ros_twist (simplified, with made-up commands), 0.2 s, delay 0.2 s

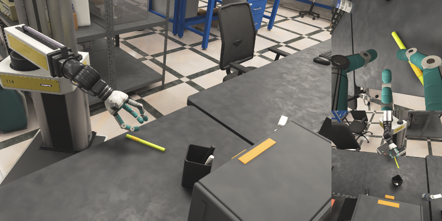R 345 568 101, 12 79 -60, -9 -59 -80, 37, tips 0 -27 146, 23 14 147, -23 13 147. Camera 1168 707 746, -82 -5 -58, -10 99 6

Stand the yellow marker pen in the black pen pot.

twist: {linear: {x: 0.000, y: -0.001, z: -0.073}, angular: {x: 0.08, y: -0.01, z: 0.00}}
gripper: {position: 0.037}
thumb: {thumb_x: 0.000, thumb_y: 0.000, thumb_z: 0.000}
index: {index_x: 0.000, index_y: 0.000, index_z: 0.000}
middle: {middle_x: 0.000, middle_y: 0.000, middle_z: 0.000}
